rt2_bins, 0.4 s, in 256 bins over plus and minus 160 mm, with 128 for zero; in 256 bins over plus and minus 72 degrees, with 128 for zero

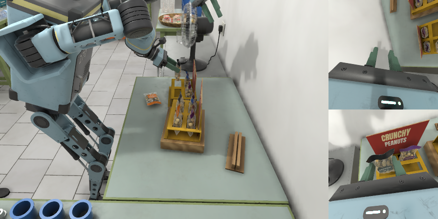R 520 39 139, 85 -2 -53, -2 -100 0, 47. L 659 -23 387, 47 -40 -79, -64 46 -62, 30. Base. Camera 474 -924 605, -2 80 -60, 100 2 -1

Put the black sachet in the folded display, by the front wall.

0 130 126 120 133 117 128 147 128 128 128 128 128 128 185 128 128 128
